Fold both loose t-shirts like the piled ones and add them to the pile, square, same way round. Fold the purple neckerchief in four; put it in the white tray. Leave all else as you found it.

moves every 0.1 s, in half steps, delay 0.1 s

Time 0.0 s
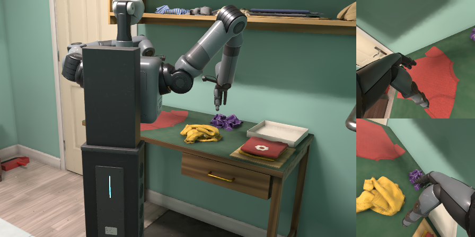C517 R554611684500600499515501599096t517487622i529606624m506607625r482607621e548505592 L470595740500600499486499401096t517513622i529394623m506393625r482393621e380550690

hold
R505496503499500496500e496496503
R511492502494502489500e491494506
R512492500489502484500e491494506
R512492498484502481500e494494509
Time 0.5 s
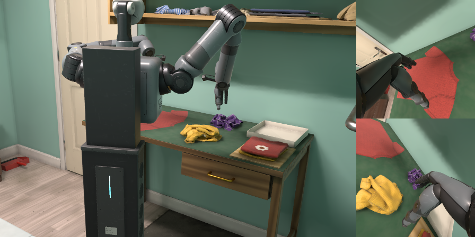C517 R556610685504600497516503599096t517487622i529606623m506607625r482607621e548504593 L470595740500600499486499401096t517513622i529394623m506393625r482393621e380550690

R514490499484504479500e495494513
R518490498484504479500e499498515
R518490500484504479500e506504511
R516490501484502479500e515512511
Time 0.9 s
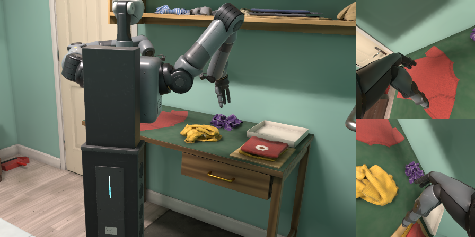C517 R560608684519597484519512597096t517487622i529606623m506607625r482607621e547503595 L470595740500600499486499401096t517513622i529394623m506393625r482393621e380550690

R516490501485502478500e520516510
R517488503485502478500e525520511
R519488502485504478500e527524513
R518490500485504478500e527526515
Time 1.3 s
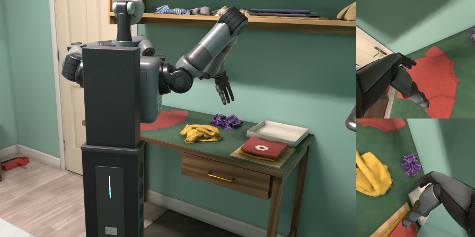C517 R564606684533590473523520595096t517487622i529606623m506607625r482607621e551506597 L470595740500600499486499401096t517513622i529394623m506393625r482393621e380550690

R516490501484502479500e526526519
R516490501484502479500e525526524
R518490500485502478500e517522525
R518492500485502478500e510514529
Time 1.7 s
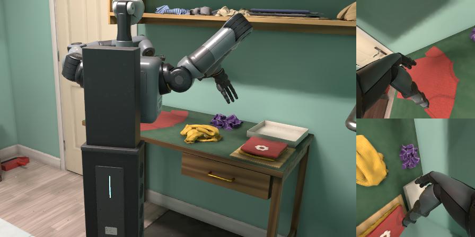C517 R569603684546580462529527592096t517487622i529606623m506607625r482607621e556512601 L470595740500600499486499401096t517513622i529394623m506393625r482393621e380550690

R516492501485504478500e502508532
R511494502491502487500e498504521
Re497500507
hold
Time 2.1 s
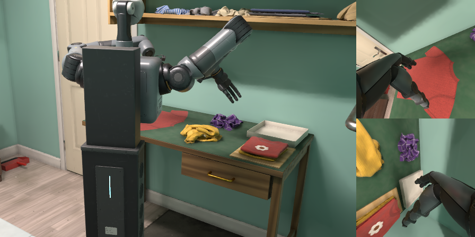C517 R572602684554571455534531589096t517487622i529606623m506607625r482607621e557514607 L470596740500600499486499401096t517513622i529394623m506393625r482393621e380550690

R500500498500500500500
hold
hold
hold
R502500498502500502500e509510494
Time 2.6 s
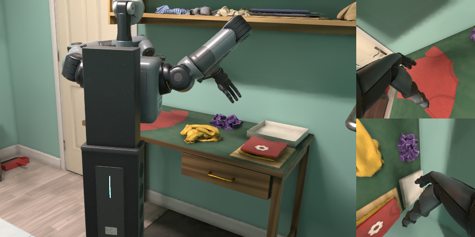C517 R572602684554571455534531589096t517487622i529606623m506607625r482607621e557514607 L470595740500600499486499401096t517513622i529394623m506393625r482393621e380550690

R505502497505502503500e518518486
R507506496505504505500e523524483
R509510496507504505500e527532480
R509512496507504507500e532542475
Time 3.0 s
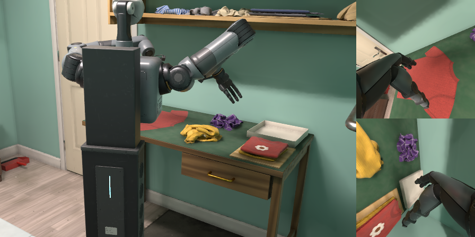C517 R573603683551574456535529589096t517487622i529606623m506607625r482607621e560517604 L470595740500600499486499401096t517513622i529394623m506393625r482393621e380550690

R505514497510504510500e537554470
R502520498511506512500e539564472
R494526501513504512500e538574476
R487530505513504514500e536586478
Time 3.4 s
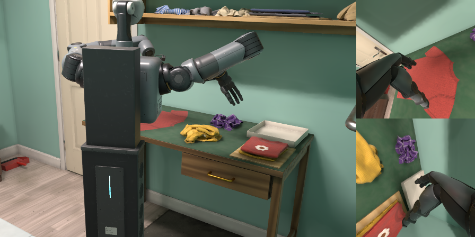C517 R573607683544580460536525590096t517487622i529606623m506607625r482607621e568528599 L470595740500600499486499401096t517513622i529394623m506393625r482393621e380550690

R476534511513502516500e533596483
R466538515513502516500e528604488
R453538522514500518500e519610502
R442536528514498518500e512614508 Le500498500
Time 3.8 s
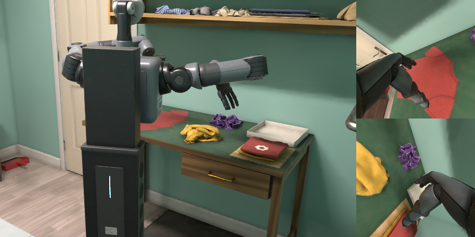C517 R567615686534588468535520592096t517487622i529606623m506607625r482607621e575548595 L470596740500600499486499401096t517513622i529394623m506393625r482393621e380550690

R429530533516496517500e502614518
R417526535516494519500e493610524
R409520537514494520500e484608532
R405512537514492518500e475604540
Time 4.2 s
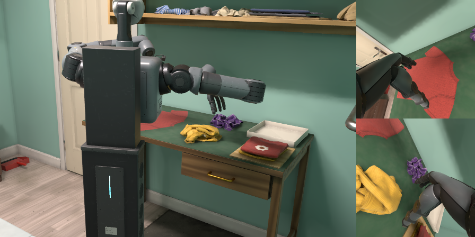C517 R550622693522595479530514594096t517487622i529606623m506607625r482607621e576572598 L470595740500600499486499401096t517513622i529394623m506393625r482393621e380550690

R401504536514492518500e468594545
R401496534514492518500e462582546
R404490529513490516500e460570545
R409486524513490514500e458562543
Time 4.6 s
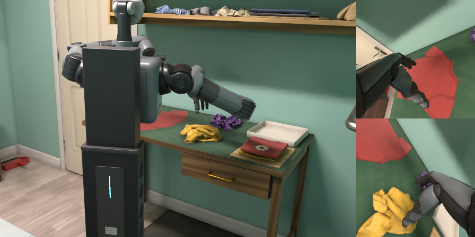C517 R529622702510599490522508597096t517487622i529606623m506607625r482607621e569593608 L470595740500600499486499401096t517513622i529394623m506393625r482393621e380550690

R418484518511492512500e459552541
R429482514508494511500e462540536
R441484512508494509500e467530531
R455486509505494507500e476522523
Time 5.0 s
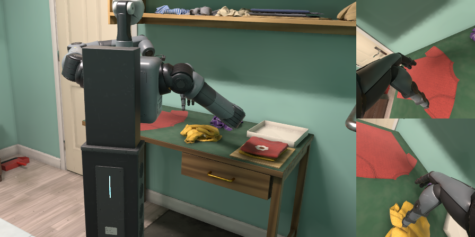C517 R511618706503600497516502599096t517487622i529606623m506607625r482607621e560604617 L470595740500600499486499401096t517513622i529394623m506393625r482393621e380550690

R470490504505496503500e482514514
R484494501502498502500
hold
hold
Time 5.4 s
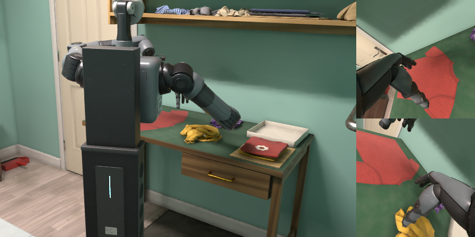C517 R506617707500600500514500599096t517487622i529606623m506607625r482607621e556607621 L470595740500600499486499401096t517513622i529394623m506393625r482393621e380550690

hold
B500500502
B500500508
B500500518
B500500531
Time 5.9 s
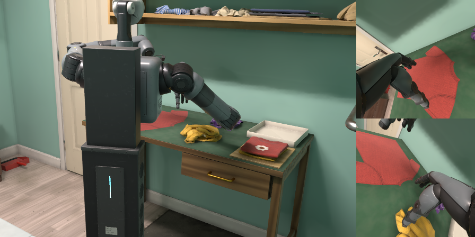C517 R505617707500600500513500599096t517487622i529606623m506607625r482607621e556607621 L468595741500600499487499401096t517513622i529394623m506393625r482393621e380550690

R496500501 L496500501 B500500542
L494500501 B500500551
B500500558
R498500500 L498498498 B500500565
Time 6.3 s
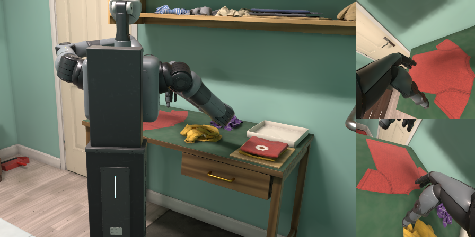C517 R488617714500600500500500600096t517487622i529606623m506607625r482607621e552607634 L448596742500600499500499400096t517513622i529394623m506393625r482393621e368550682

B500500571
L498500498 B500500576
B500500580
R498498498 B500500582
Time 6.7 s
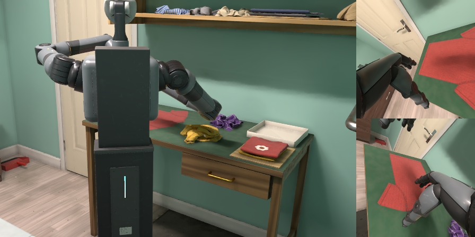C517 R461617720500600500478500598096t517487622i529606623m506607625r482607621e540607655 L415596739500600499521499402096t517513622i529394623m506393625r482393621e351550664

B500500582
B500500580
B500500577
B500500573
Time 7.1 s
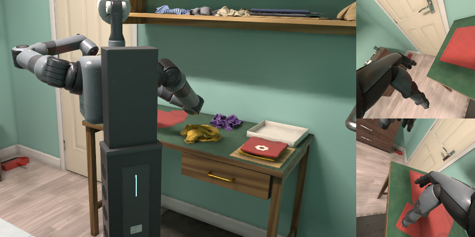C517 R429617720500600500456500590096t517487622i529606623m506607625r482607621e522607675 L380596727500600499544499410096t517513622i529394623m506393625r482393621e336550639

B500500567
B500500559
R502500502 B500500551
L502498502 B500500541
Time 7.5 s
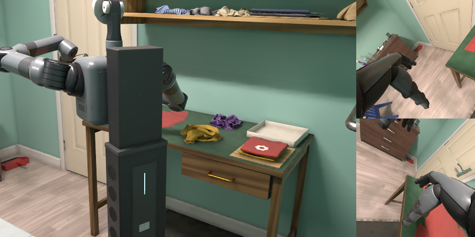C517 R404617714500600500439500579096t517487622i529606623m506607625r482607621e503607689 L355596712500600499560499420096t517513622i529394623m506393625r482393621e328550615

B500500531
B500500520
R504500501 L504500501 B500500510
hold
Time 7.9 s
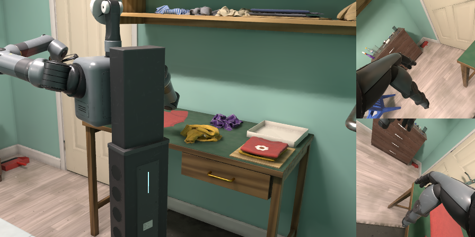C517 R394617710500600500433500574096t517487622i529606623m506607625r482607621e493607694 L345595704501600499567499426096t517513622i529394623m506393625r482393621e326550604

hold
hold
L500500500
hold
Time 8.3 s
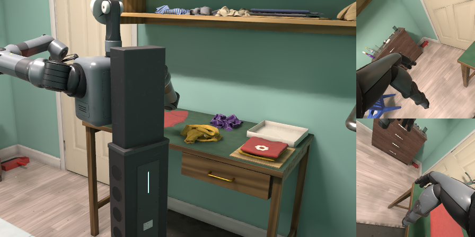C517 R394617711500600500433500574096t517487622i529606623m506607625r482607621e493607694 L345595704500600499567499426096t517513622i529394623m506393625r482393621e326550603

hold
hold
L502502502502500498500
L507506505505498493500
L514510509510496488500e497508496
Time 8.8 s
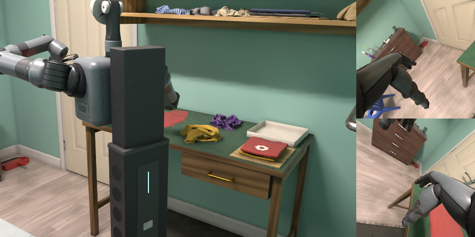C517 R394617711500600500433500574096t517487622i529606623m506607625r482607621e493607694 L346596705502600500567499426096t517513622i529394623m506393625r482393621e326550603

L522514516515496481500e497508496
L529518521517494474500e497510496
L533520524520492465500e497518495
Re500500500 L540518527524488458500e494524491
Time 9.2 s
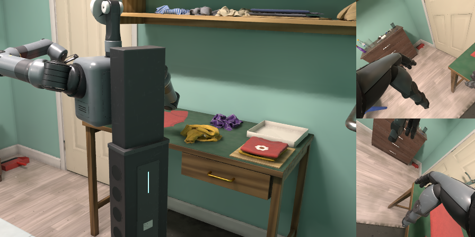C517 R394617711500600500433500574096t517487622i529606623m506607625r482607621e493607694 L352599709517598511570496428096t517513622i529394623m506393625r482393621e326552603

L544516528527484452500e493528485
L550510527527482444500e491524487
L552508526528480435500e493532485
L551494529530476425500e492534481
